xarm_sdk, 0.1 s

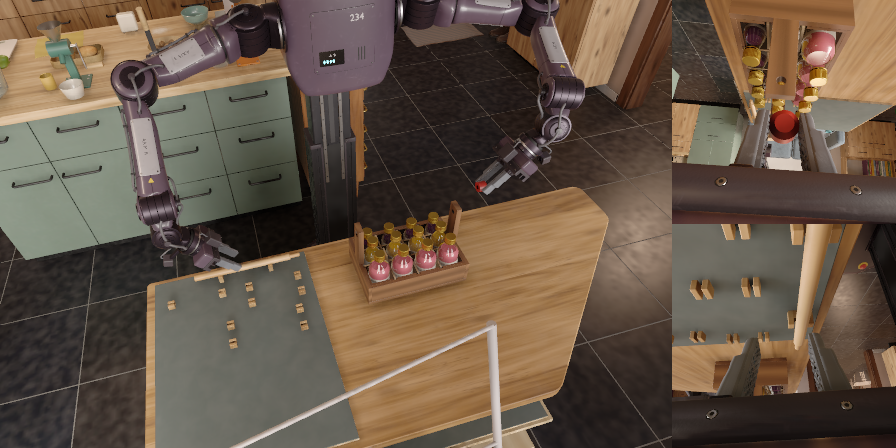R 378 -387 104, -5 64 -77, -100 -7 0, 42. L 453 271 252, 0 -71 -71, 100 0 -1, 25. Base. Camera 1263 -296 1070, -69 15 -71, 26 96 -5
right.set_servo_cartesian([377.5, -386.8, 103.8, 179.8, 39.8, -86.3])
right.set_gripper_position(326)
left.set_servo_cartesian([453.5, 271.0, 252.0, -179.5, 45.2, 90.6])
left.set_gripper_position(192)
base.move(0.0, 0.0, 0.0)

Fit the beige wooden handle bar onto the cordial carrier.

right.set_servo_cartesian([352.5, -402.4, 85.8, 179.9, 44.0, -89.6])
left.set_servo_cartesian([453.4, 270.4, 252.2, -179.5, 45.3, 90.6])
left.set_gripper_position(0)
base.move(0.0, -0.1, 0.0)
